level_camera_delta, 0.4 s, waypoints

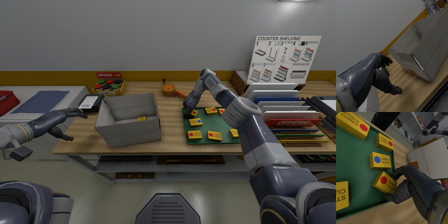R 138 533 494, -13 98 18, -54 8 -84, 43, tips 15 17 124, 23 75 125, 6 76 125, -10 40 60, -21 39 54. L -380 389 270, 13 93 35, -32 38 -87, 84, tips 15 3 125, 21 -96 125, 4 -96 126, -13 -97 122, -28 -97 106. Base. Head 0 47. Camera 566, 0 74 67, 100 0 0

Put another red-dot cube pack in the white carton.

R466403483500509500485t501511498i499494499m500494499r499502496l500501498 L500500500500500500499t500500500i500501500m500500500r500500500l500500500 B500500500
